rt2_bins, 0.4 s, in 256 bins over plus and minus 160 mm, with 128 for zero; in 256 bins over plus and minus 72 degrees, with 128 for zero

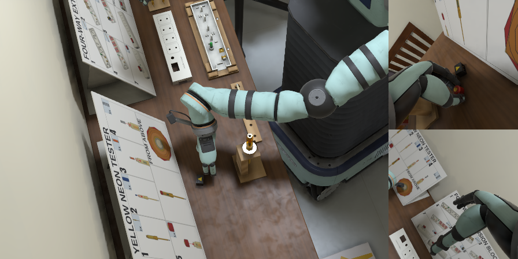R 518 -181 1167, 0 0 -100, 100 0 0, 81, tips 13 -10 103, 18 89 104, 3 90 105. L 614 112 813, 0 0 -100, -35 -94 0, 17, tips 13 -25 105, 20 -54 105, 5 -54 105. Base. Camera 922 689 2380, -19 -39 -90, -82 56 -7

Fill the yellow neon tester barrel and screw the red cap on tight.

0 128 128 128 128 128 128 0 128 128 128 128 128 128 128 128 128 128 128 128 128 128 128 255 128 123 126 128 130 127 128 130 127 128 128 128
